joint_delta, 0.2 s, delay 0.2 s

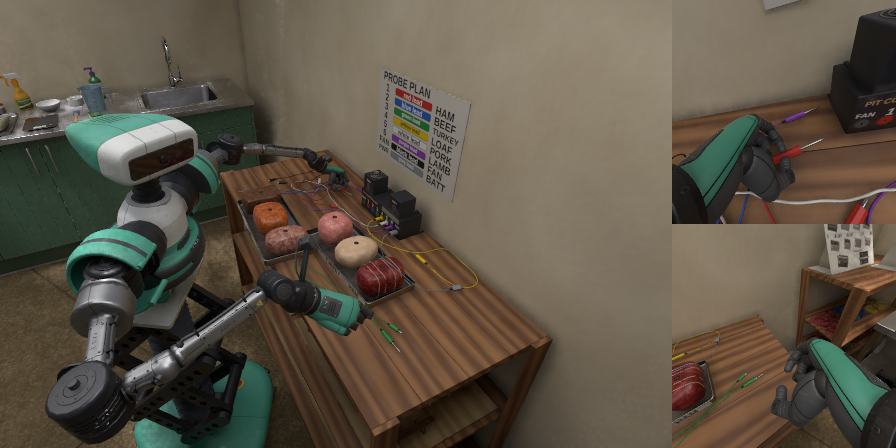R joints 95 75 -77 117 74 -57 81, 539 -215 241, 18 56 -81, 94 -35 -3, 11, tips 17 28 106, 17 66 108, 6 44 74, -10 40 66, -21 39 60. L joints 49 84 -61 60 106 -31 20, 496 680 22, 27 -28 -92, -71 -71 0, 1, tips 18 -35 106, 19 -57 108, 7 -45 62, -10 -43 56, -22 -42 51. Torso joints 265. Base. Camera 535 -826 905, -3 82 -57, 100 4 0

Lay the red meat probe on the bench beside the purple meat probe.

R500500500500500500500501t500500500i500500500m500500500r500500500l500500500 L480476502463535518451499t502481488i504519487m500500500r500499499l500500499 B500500500
